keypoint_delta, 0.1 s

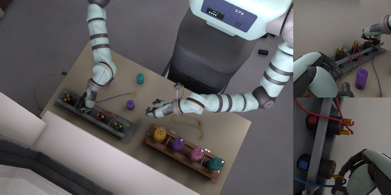R -254 1219 326, -73 68 -6, 6 -2 -100, 0, tips 16 29 91, 16 46 92, 6 38 54. L 41 1203 323, -51 71 49, 69 0 73, 8, tips 15 -25 90, 15 -54 91, 5 -36 62. Base. Camera 1312, 2 96 28, 100 -2 0

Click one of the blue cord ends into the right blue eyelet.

R500502500500500500500500500t503520488i504482486m500500500 L500500500503500503497500496t500500500i500500500m500500500 B500500500
